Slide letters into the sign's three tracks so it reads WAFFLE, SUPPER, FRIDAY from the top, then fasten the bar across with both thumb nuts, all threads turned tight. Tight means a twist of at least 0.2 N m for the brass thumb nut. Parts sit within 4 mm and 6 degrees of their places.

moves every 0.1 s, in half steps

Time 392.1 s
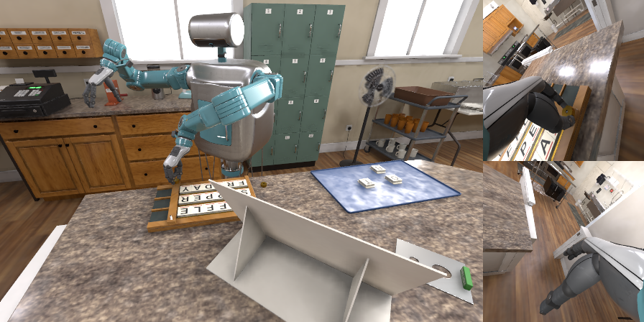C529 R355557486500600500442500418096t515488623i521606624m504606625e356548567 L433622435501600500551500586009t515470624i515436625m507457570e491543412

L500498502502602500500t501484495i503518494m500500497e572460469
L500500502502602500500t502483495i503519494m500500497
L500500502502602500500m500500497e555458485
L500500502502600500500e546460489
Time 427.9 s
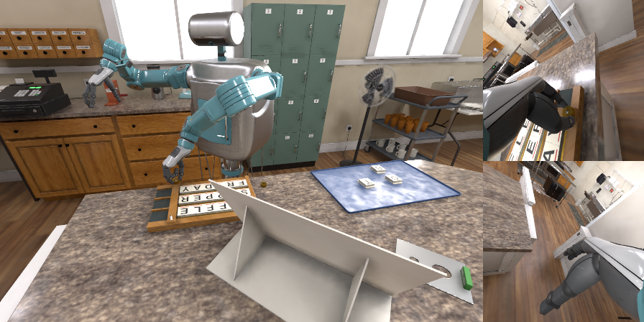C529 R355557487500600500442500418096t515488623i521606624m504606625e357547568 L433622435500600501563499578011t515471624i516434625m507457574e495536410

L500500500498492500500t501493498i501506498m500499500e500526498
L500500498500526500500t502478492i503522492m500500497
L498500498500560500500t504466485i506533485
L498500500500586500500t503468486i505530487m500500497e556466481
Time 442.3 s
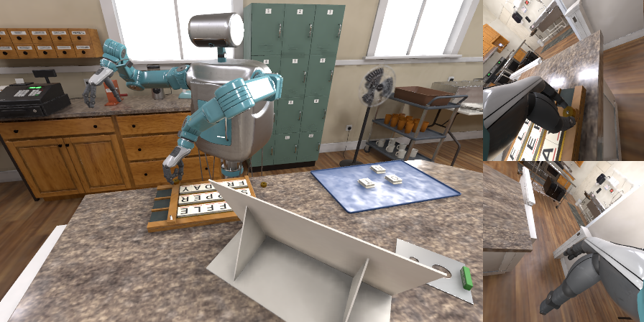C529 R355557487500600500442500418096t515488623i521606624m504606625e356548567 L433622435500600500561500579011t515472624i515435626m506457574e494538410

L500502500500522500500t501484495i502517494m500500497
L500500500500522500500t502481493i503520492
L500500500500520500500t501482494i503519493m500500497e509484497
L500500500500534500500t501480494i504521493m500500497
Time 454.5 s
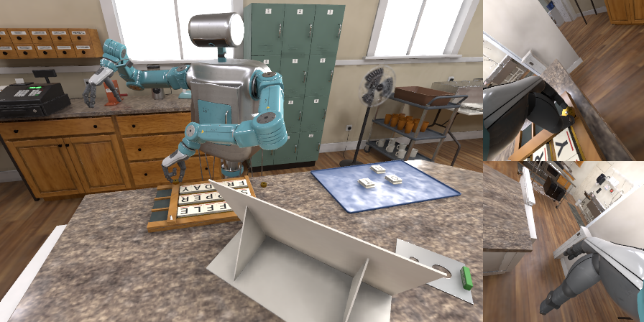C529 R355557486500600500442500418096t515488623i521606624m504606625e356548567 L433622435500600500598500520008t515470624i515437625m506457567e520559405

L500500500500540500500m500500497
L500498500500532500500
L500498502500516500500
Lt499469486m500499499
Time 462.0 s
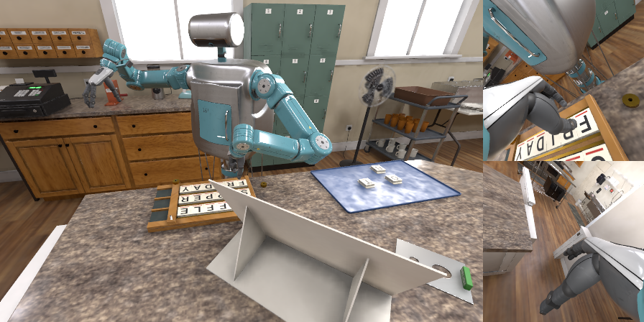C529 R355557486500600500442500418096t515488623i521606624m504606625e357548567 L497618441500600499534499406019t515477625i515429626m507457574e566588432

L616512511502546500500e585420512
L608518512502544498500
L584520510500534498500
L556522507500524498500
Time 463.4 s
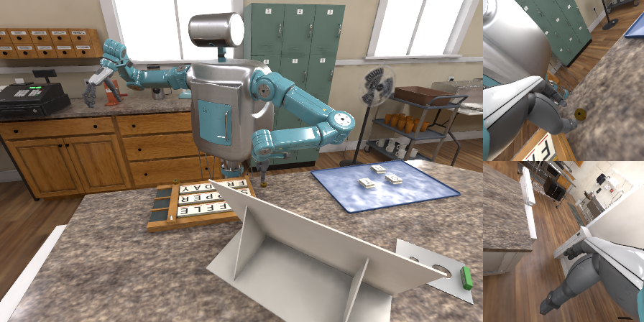C529 R355557486500600500442500418096t515488623i521606624m504606625e356548567 L520623443500600500503500400019t515477625i515429626m507457574e584569435

hold
L506508499
L514516500
L514518502
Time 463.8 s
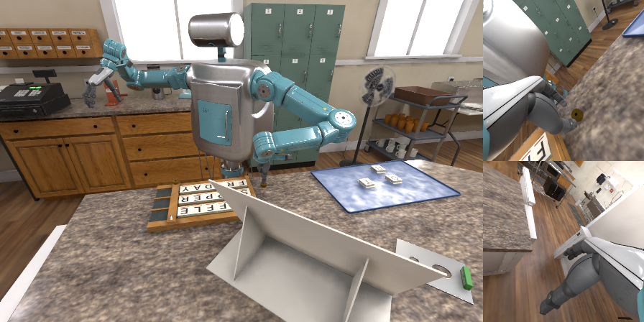C529 R355557486500600500442500418096t515488623i521606624m504606625e356548567 L521625443500600500503500400019t515477625i515429626m507457574e585568436

L508518501
L502524500
L502528500t500496500i500503500
L500524500t500494500i500506500
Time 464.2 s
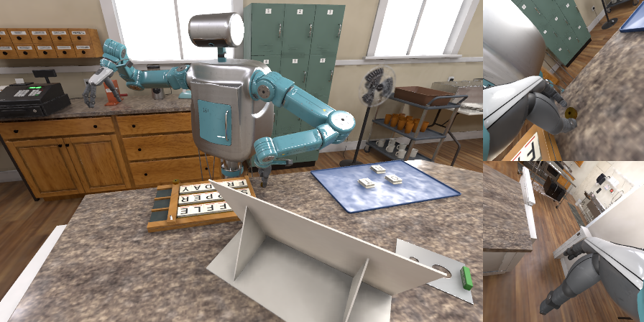C529 R355557486500600500442500418096t515488623i521606624m504606625e356548567 L522631443500600500503500400017t515475625i515431626m507457574e585569437

L500516500t500494500
L500508500t500495500i500506500
Lt500491498i501509498
Lt501483494i502517494m500500497
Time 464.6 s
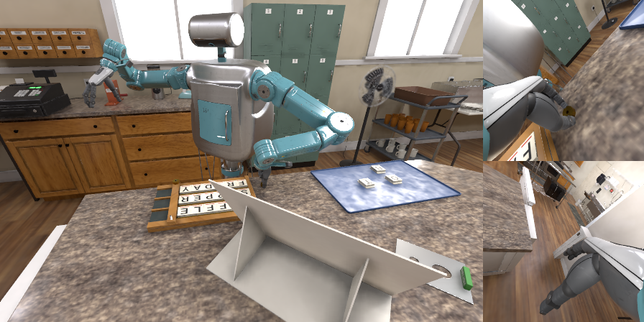C529 R355557487500600500442500418096t515488623i521606624m504606625e356548567 L522632443500600500503500400010t515471625i515435626m507457574e584571438

L500500500t501480493i503519493
L500488500t501484495i503516495m500500497
L500472500m500500497
L497456495m500500497
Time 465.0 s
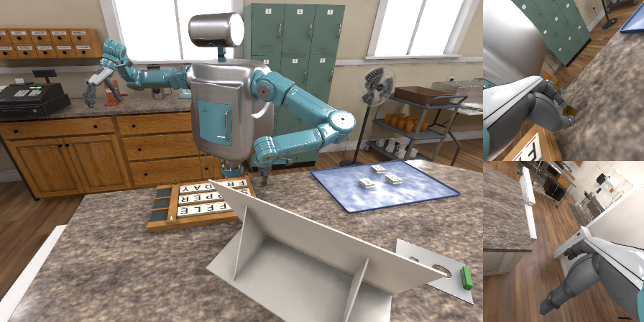C529 R355557486500600500442500418096t515488623i521606624m504606625e356548567 L522628443500600500503500400009t515470624i516436625m507457569e585569437

L486446490500496500500i502515495m500500497
L458454469500484500500t501485495m500500497
L433468449500470500500i502514495m500500497
L417482438502452500500m500500497
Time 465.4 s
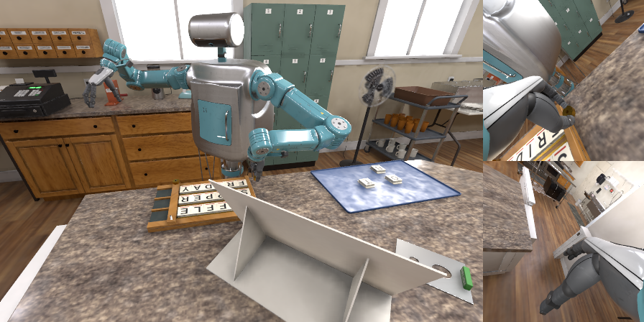C529 R355557487500600500442500418096t515488623i521606624m504606625e356548567 L514620437500600500515500401009t515470624i516436625m507456566e580572433

L415490435500438500500
L421494440500430502500t501483495i502517495m500499498
L430496448498428502500t502482494i503519494
L439498453498426500500t502481494i503519493m500499499
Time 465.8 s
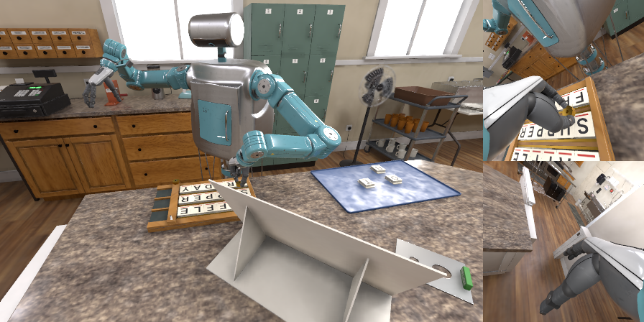C529 R355557486500600500442500418096t515488623i521606624m504606625e356548567 L495618423501600500565500424009t516469624i516436625m507456563e571580430

L444498456500426500500t502482494i503518493
L448498459500426502500t502483495i502517494e492520511
L450498461498426502500e492522513
L453498464498426502500t501482494i502518494e490522511
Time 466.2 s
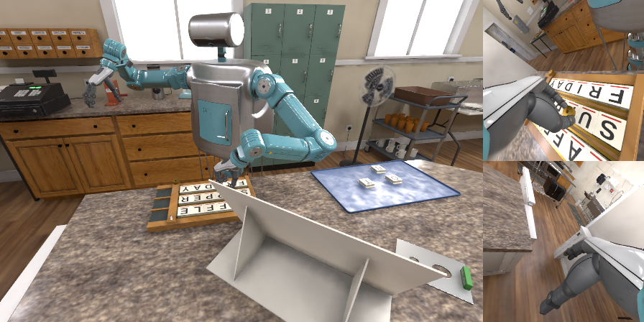C529 R355557486500600500442500418096t515488623i521606624m504606625e356547567 L485618415501600501593500462009t516470624i515437625m507455563e569585432

L455496464498426502500e486524510
L459498467498426500500e478530511
L458498469498426500500
L460498471498426502500t501483495i503517495
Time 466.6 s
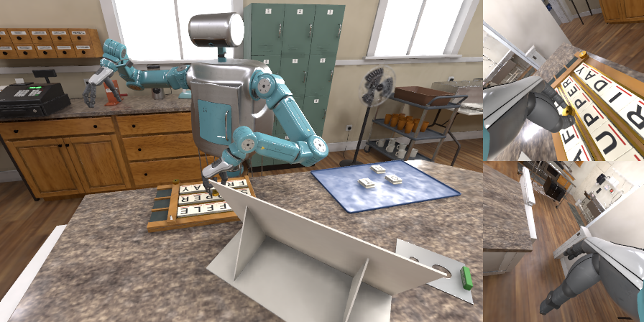C529 R355557486500600500442500418096t515488623i521606624m504606625e356548567 L475617408501600501597499523009t516470624i515436625m507455563e563591433

L462498471498426502500
L464498472498426500500t501484495i503516495
L464498472498426500500t501485496i502515495
L464498472498426500500t501486496i502514495
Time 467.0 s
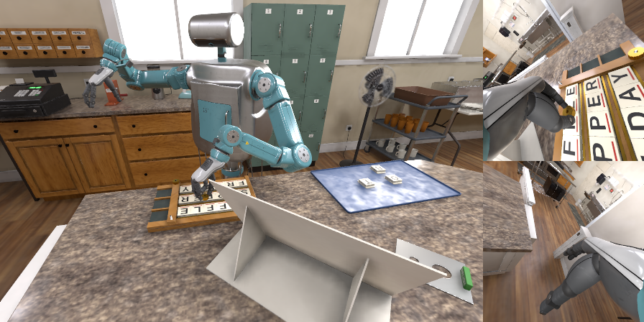C529 R355557486500600500442500418096t515488623i521606624m504606625e356548567 L466617401500600501572499570009t516470624i515436625m507455563e550599434

L466498474498426500500t501487496
L468498474498426500500t501487496i502512496
L468500474498426500500t501486496i502514496
L467500476498426498500t501484495i502516495
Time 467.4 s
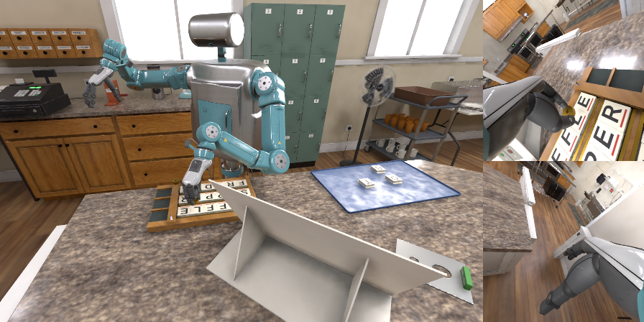C529 R355557486500600500442500418096t515488623i521606624m504606625e356548567 L459616396499600501525499597009t516470624i515436625m507455563e530604435

L469498477498426498500t501483495
L469498477498426500500e396494513
L470498475498426500500t501484495e376500549
L472500475498426500500t501485495i503515495e363492567
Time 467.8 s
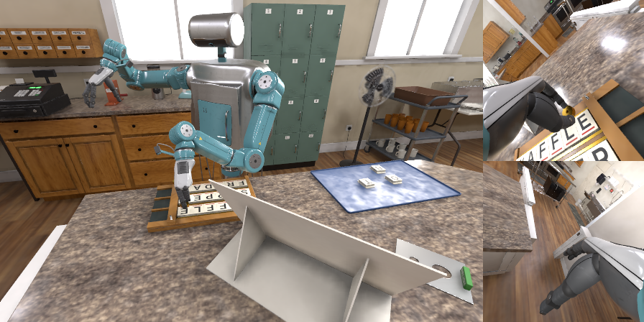C529 R355557486500600500442500418096t515488623i521606624m504606625e356548567 L452615390499600500470499595009t516470624i515436625m507455563e506603440

L473502481500426498500e373472558
L473502479500426498500e389450534
L473502477498428498500i502516495e402434514
L473502477498428498500t501483495i502517494e415420498
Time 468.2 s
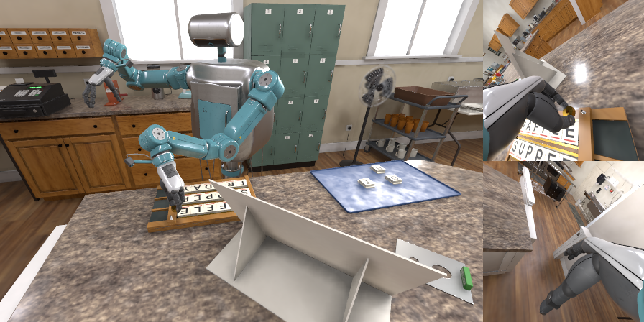C529 R355557486500600500442500418096t515488623i521606624m504606625e356548567 L447615386499600501430499571009t516470624i516436625m507455563e481593448

L475502482498430498500e428410480
L480504487500446498500e454420472
L487504492500464500500
L495502495498480500500
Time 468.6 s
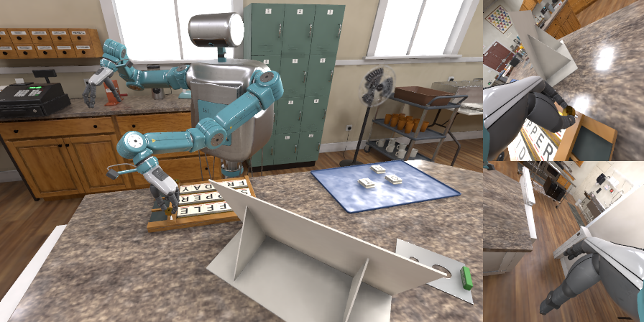C529 R355557486500600500442500418096t515488623i521606624m504606625e356548567 L442616383500600500406500535009t516470624i515436625m507455563e470577443

hold
hold
hold
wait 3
L500502500t501484495i502516495
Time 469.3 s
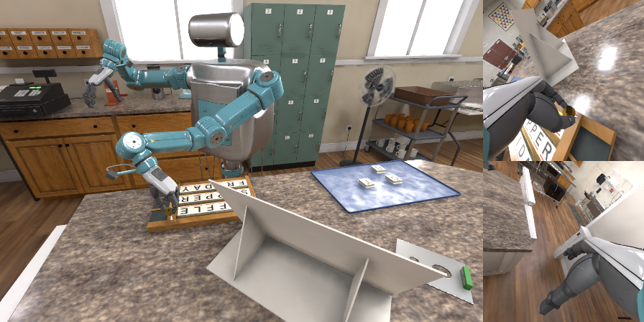C529 R355557486500600500442500418096t515488623i521606624m504606625e356548567 L442616383500600500406500534009t516470624i515436625m507455563e470575443

L500506500
L500510500
L500512500e507506495
L500510500e509506493
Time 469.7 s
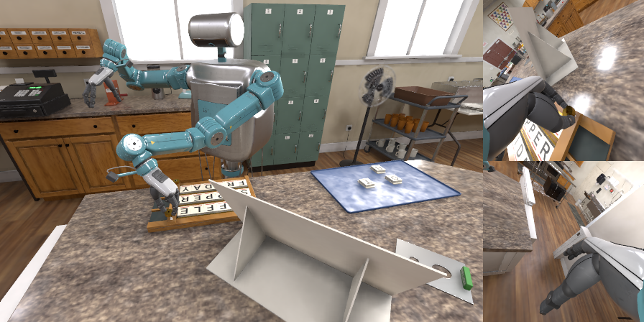C529 R355557486500600500442500418096t515488623i521606624m504606625e356548567 L442618383500600500406500534009t516470624i515436625m507455563e471576442

L502510500e507504495
L500508500t501485495i503515495e505502497
L500506500e505502497
hold
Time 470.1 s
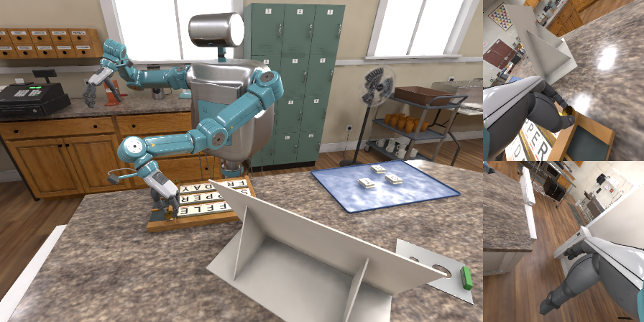C529 R355557487500600500442500418096t515488623i521606624m504606625e356548567 L442619383500600500406500534009t516470624i516436625m507455563e472576441

L500504500t501484495i502517494
Lt501482495i502518494
Lt501482494
hold
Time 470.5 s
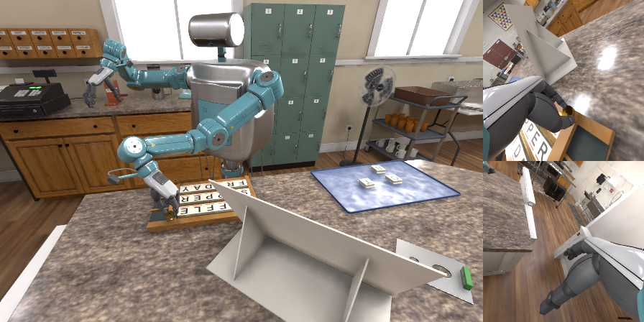C529 R355557487500600500442500418096t515488623i521606624m504606625e356548567 L442619383500600500406500534009t516470624i515436625m507455563e472576441

hold
L500502498
L499502496
L496502497t501483495i503517494
